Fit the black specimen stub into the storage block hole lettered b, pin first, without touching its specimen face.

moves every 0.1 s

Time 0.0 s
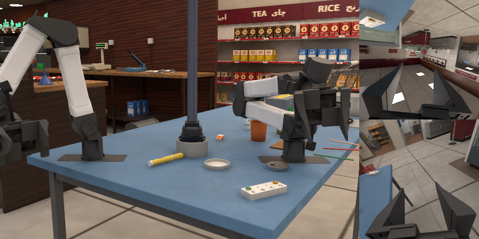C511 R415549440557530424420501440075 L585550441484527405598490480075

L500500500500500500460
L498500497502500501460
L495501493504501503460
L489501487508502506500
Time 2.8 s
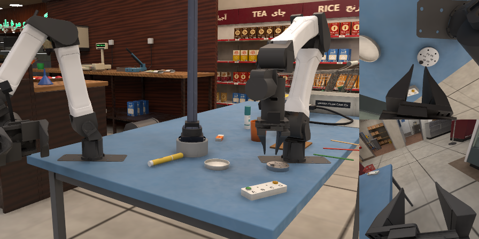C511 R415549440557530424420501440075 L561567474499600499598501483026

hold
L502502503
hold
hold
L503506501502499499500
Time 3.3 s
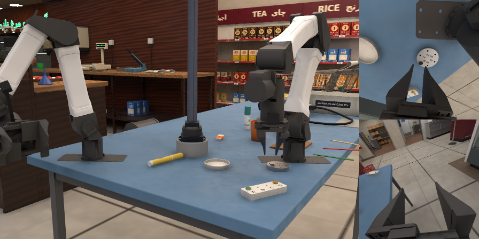C511 R415549440557530424420501440075 L561567474500600499598500482026

L504513500504499500500
L504515499504500501500
L503513499503500501500
L502509499
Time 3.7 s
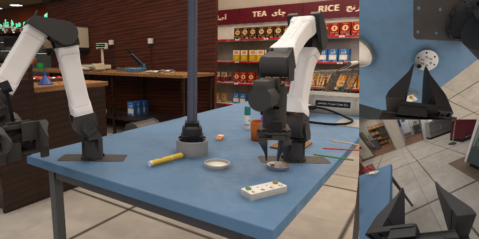C511 R415549440557530424420501440075 L562571474499600503599502483026

L501507500502500500500
L501506500
L501506501
L500505501
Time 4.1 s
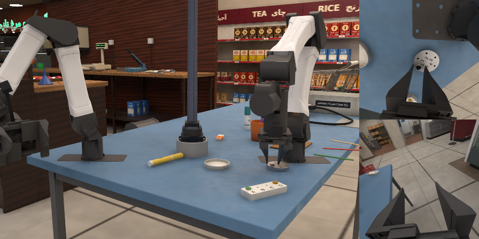C511 R415549440557530424420501440075 L563573473499600504599501483026

L500504501
L500504501
hold
hold
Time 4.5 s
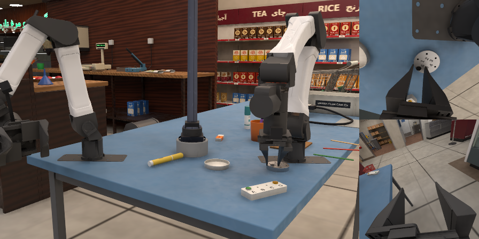C511 R415549440557530424420501440075 L563574473499600504599501483026

L500502501501500500485
hold
L501502501501500500500
L500502501501500500497
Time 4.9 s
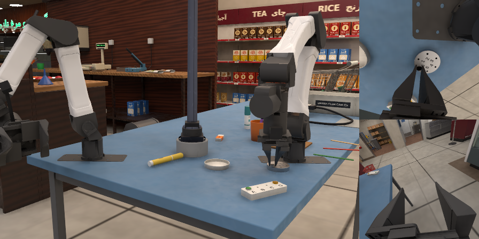C511 R415549440557530424420501440075 L563574473499600504599502483012

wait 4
L500499499500500500500
L500496498499500500500
L500494497
L499494497
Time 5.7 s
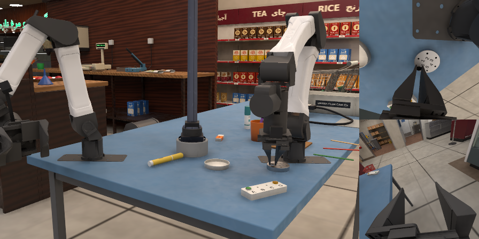C511 R415549440557530424420501440075 L563573473499600504599501483012

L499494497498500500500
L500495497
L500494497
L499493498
